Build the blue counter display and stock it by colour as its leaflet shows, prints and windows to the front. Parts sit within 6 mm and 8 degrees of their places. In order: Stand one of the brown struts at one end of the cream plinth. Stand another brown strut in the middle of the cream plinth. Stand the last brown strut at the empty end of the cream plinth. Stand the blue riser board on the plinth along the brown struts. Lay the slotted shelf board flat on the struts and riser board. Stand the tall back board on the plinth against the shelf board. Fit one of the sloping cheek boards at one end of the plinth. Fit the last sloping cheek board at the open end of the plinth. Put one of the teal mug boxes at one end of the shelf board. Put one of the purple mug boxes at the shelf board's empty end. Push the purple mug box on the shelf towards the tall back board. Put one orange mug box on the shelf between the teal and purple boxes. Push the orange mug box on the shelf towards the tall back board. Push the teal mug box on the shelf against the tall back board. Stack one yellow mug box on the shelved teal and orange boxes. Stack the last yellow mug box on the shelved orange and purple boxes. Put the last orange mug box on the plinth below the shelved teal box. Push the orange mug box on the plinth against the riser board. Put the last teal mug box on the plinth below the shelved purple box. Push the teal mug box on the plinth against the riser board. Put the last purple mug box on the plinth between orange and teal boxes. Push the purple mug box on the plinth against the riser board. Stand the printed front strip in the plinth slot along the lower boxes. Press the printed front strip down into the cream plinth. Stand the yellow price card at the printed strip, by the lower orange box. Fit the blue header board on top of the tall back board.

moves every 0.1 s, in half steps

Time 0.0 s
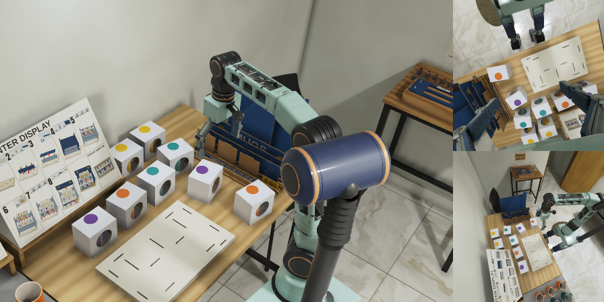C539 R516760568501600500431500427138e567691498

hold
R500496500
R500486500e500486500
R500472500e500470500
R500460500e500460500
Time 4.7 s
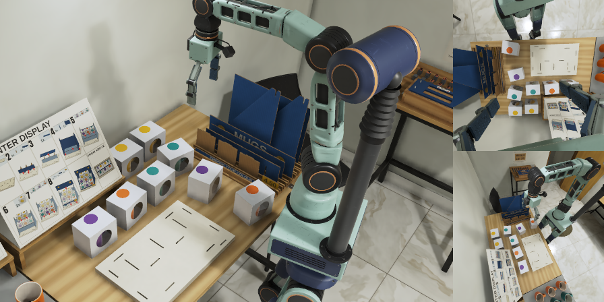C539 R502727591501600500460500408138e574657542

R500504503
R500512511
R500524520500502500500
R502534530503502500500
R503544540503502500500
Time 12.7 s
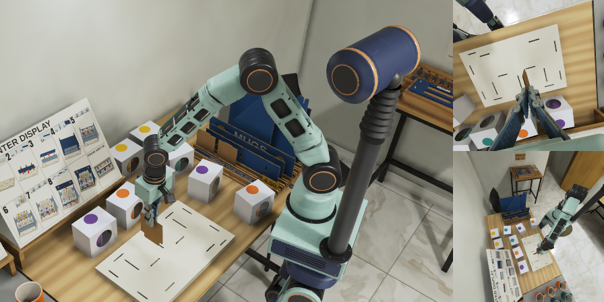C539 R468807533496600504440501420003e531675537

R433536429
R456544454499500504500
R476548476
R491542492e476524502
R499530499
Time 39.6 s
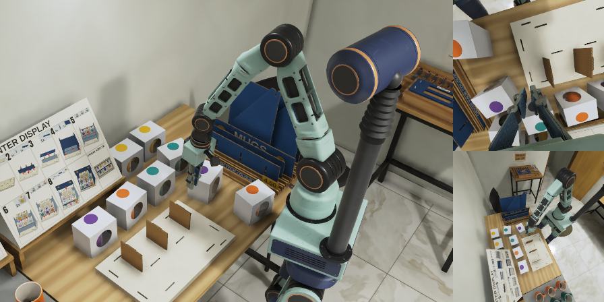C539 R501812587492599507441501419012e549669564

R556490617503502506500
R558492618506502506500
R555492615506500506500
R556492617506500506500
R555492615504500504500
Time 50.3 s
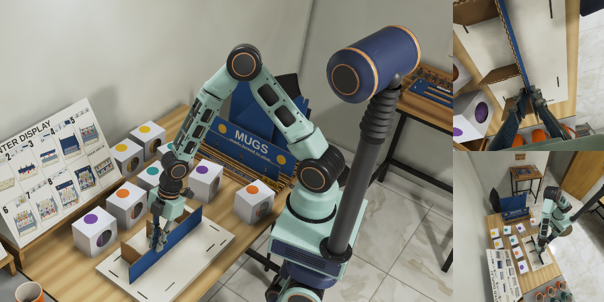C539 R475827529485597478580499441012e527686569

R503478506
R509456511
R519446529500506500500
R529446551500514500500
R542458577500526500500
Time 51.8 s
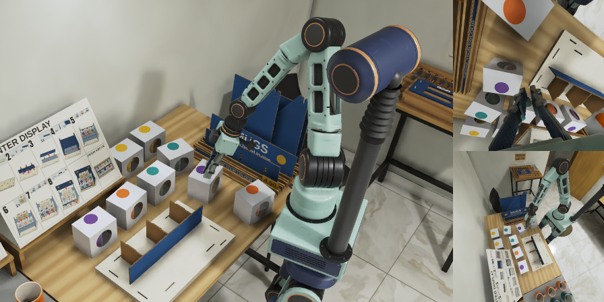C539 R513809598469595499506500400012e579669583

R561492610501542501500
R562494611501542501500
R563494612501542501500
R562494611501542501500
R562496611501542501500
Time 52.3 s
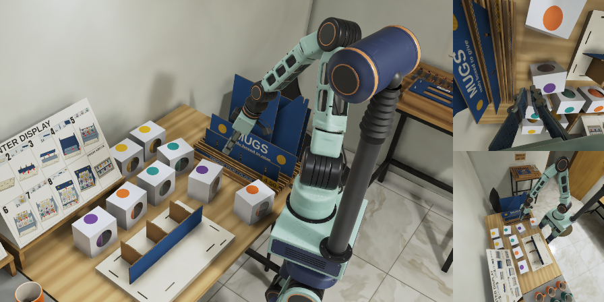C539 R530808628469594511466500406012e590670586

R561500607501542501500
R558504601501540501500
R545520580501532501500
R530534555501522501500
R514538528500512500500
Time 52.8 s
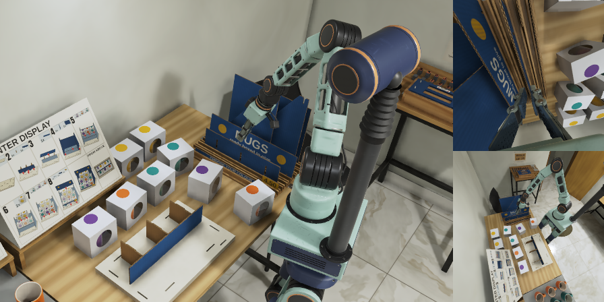C539 R542813650472594520440499420012e593676593

R503530508
R500516500
R501506499
hold
hold
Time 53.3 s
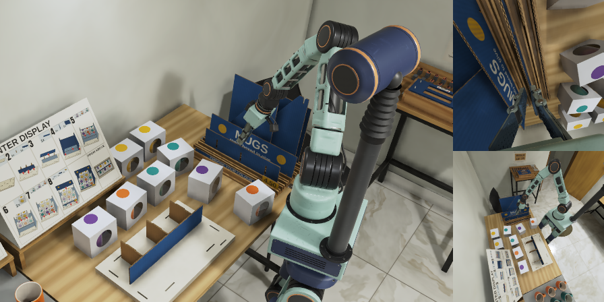C539 R542816650472594520440499420012e592678596

R497518500501500499500
R497534497503500497500
R499540499
R500534500
R500518500
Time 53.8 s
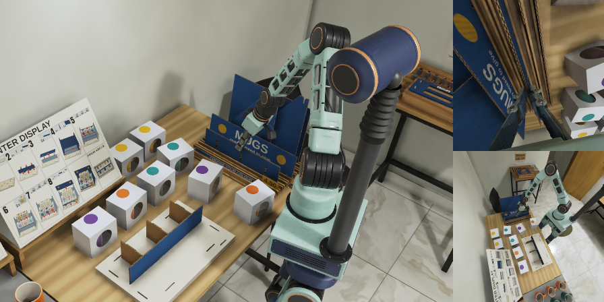C539 R542824650474594521440501420012e588682600

hold
hold
R500500500501500501488
hold
R500500500500500500500
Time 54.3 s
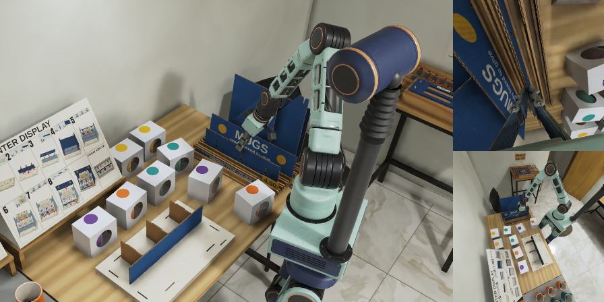C539 R542824650473594522440501420004e588683601

hold
hold
hold
hold
hold
R500478500
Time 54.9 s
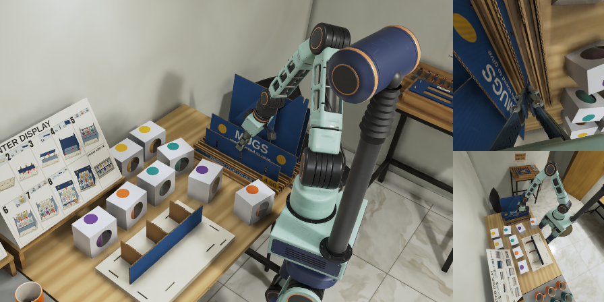C539 R542824650473594522440501420003e588683601

R501456499
R501444493499494499500
R501438484500484497500
R504422467497468494500
R504408448496450490500
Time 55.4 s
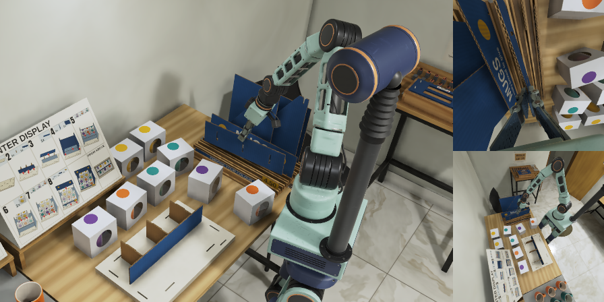C539 R542808646473595517451502413003e594673590

R498410436496440487500
R489420431494436486500
R482434429493436485500
R477446430493438482500e490484470
R470458431493440479500
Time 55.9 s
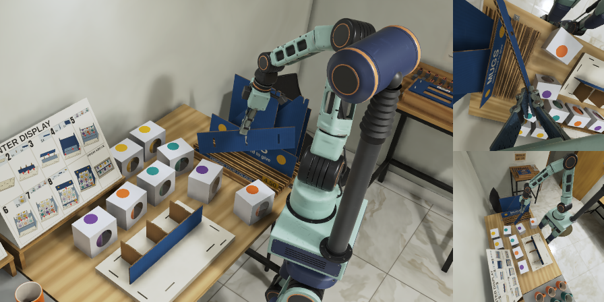C539 R540788628483598500506501400003e596665575

R470468434494440475500
R467478434495440470500
R465486435497444469500
R465494435500446466500
R465498435501448465500
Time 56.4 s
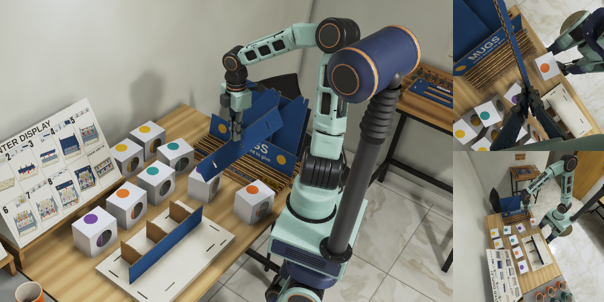C539 R531782610514599495556488418003e584665575

R465502435502450460500
R467508437502452460500e420532542
R465510438504452459500e407542541
R468512441505454458500e394548531
R470514442508456457500e386554517
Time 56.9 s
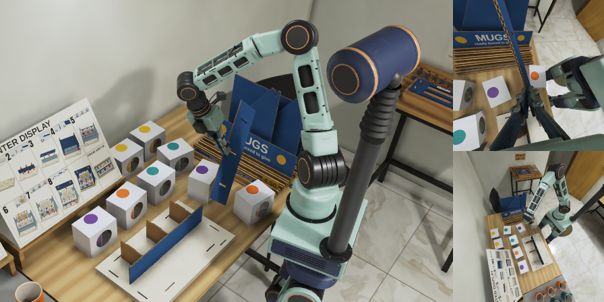C539 R522784594549586514578463449003e561674584

R468514441508454457500
R470514442508454457500
R470516442508454457500
R471518444511454457500e382566446
R470520445512454459500e390554412
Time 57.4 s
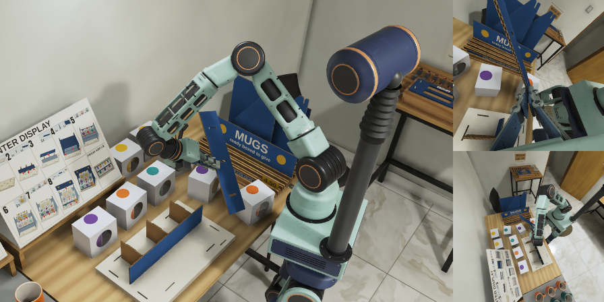C539 R513788578567558547572434479003e527692578

R470522445514452460500e404544384
R471524444514452460500e416544368
R474526447514452463500e435544366
R475528451512448465500e453544362
R474530452514446466500e469544358
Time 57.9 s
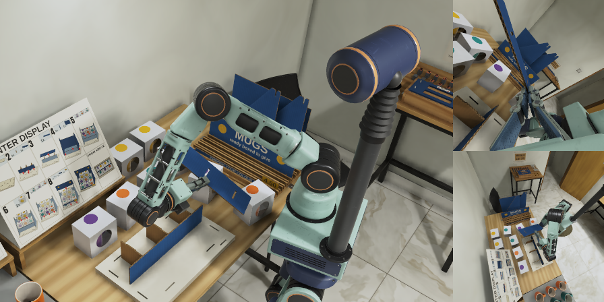C539 R506794564553526581548412496003e506705543

R474530452514446469500e484542356
R475530454514446472500e501538356
R475530454514444472500e517538357
R475532451511442474500e528536368
R474534449510442476500e535534384
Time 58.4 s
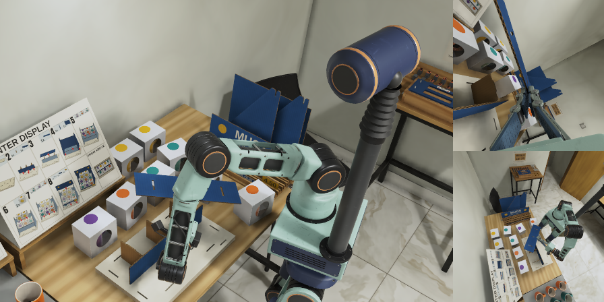C539 R498802551508503600522402501003e507717505

R473536451508442477500e534532408
R473538451507440479500e530530429
R475540454507442482500
R480544458504448484500
R483548469503460489500
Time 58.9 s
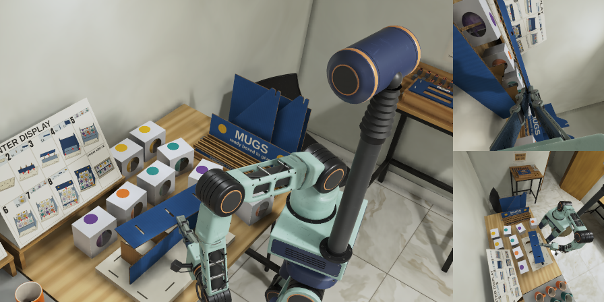C539 R491813538456499590502400500003e515727485

R488550480501474493500
R496542490500486497500
R500530497
R501516501
hold
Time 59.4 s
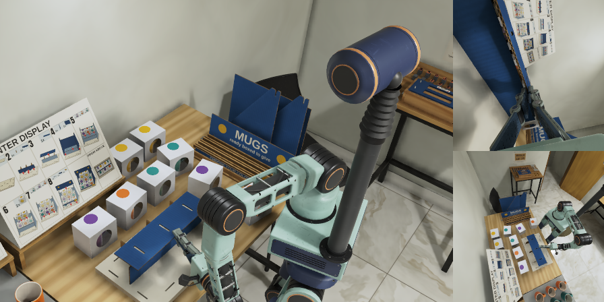C539 R490823536444500583499400499003e516736480

hold
hold
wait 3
R497500500
R492500500500502500500
R487498502500504500500
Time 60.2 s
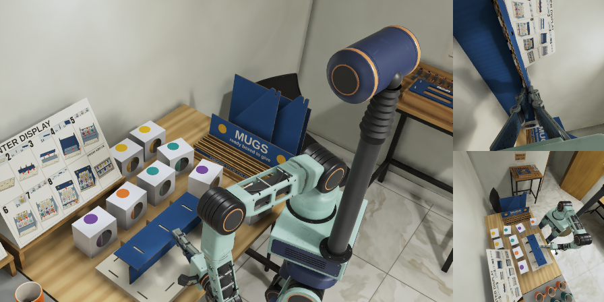C539 R489823536445500584499400499003e516736481

R489498503
R493504501
R499508499
R501508499
R500506500
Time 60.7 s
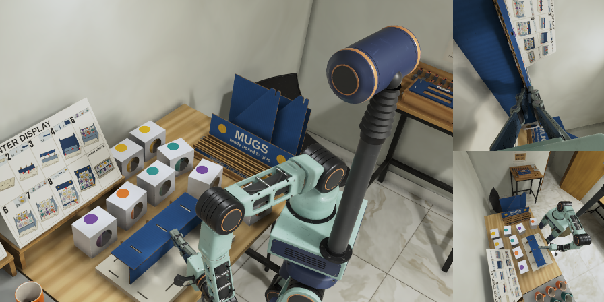C539 R487824536446500584499400499003e516737481

hold
hold
hold
R503498500
hold
hold
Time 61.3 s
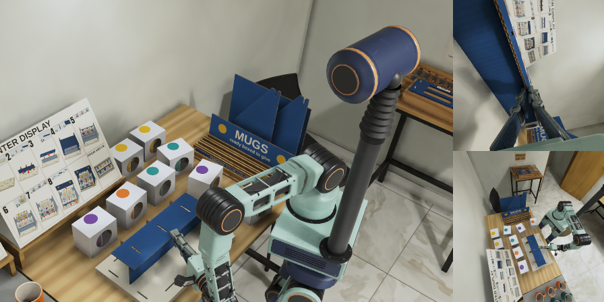C539 R488824536446500584499400499003e516737481

hold
hold
R500500500500500500516
hold
hold
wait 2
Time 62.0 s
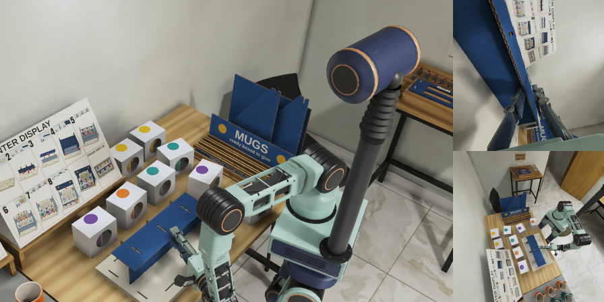C539 R488824536446500584499400499022e516737481

hold
R510500493
R525500483
R532500478496506501500
R525500483487516502500
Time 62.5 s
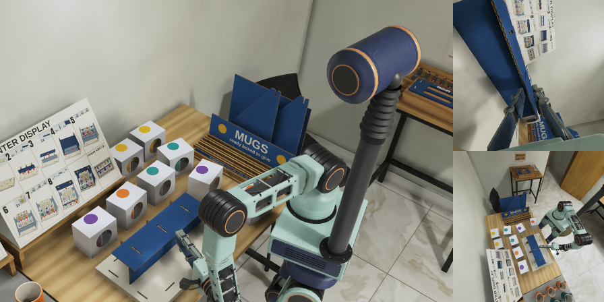C539 R492824533447501585499400501022e517737479

R513498490473528502500
R508496494462536502500
R507498496456538502500
R508498494452536501500
R508498494448534499540
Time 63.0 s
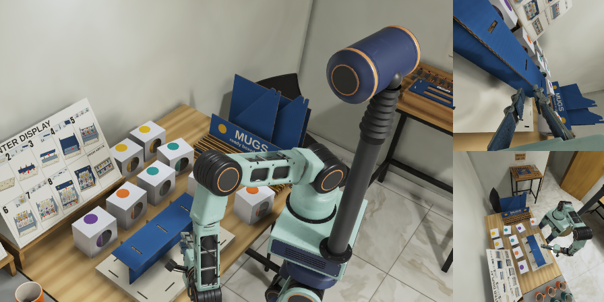C539 R496823531478537590507408539022e513717493

R507496496446530498540
R506496494446526498540
R504496493445524499540
R503496494445524499540
R500496497443526501540
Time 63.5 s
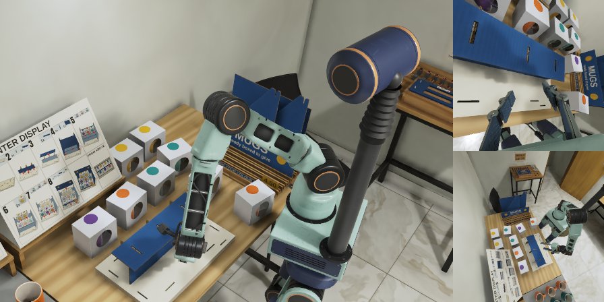C539 R497823529498578562520439577079e516693520

R497498500443526503529
R492500503445526505500
R489500506446530506500
R486500509451532508500
R486502509458532509500
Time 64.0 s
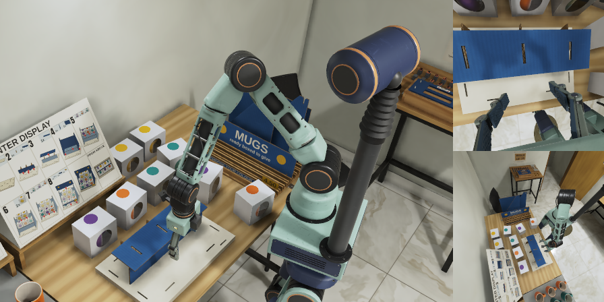C539 R495823530503598517546483587101e526680548

R486502509465530507500
R486504509476524505500
R487508510489512503500
R486508509494504503500
R486504511497502500500
